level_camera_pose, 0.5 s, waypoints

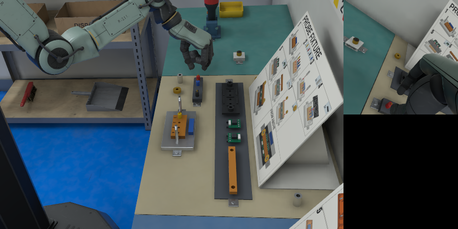R 32 698 1129, 0 100 0, 96 0 -27, 10, tips 20 36 148, 21 77 150, 8 52 89, -14 49 80. Camera 771, -5 62 78, 100 8 0
R508674532500600500596500473010t500500500i500500500m500500500r500500500

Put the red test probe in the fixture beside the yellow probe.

R508684532500600500596500473010i499500500r500500499
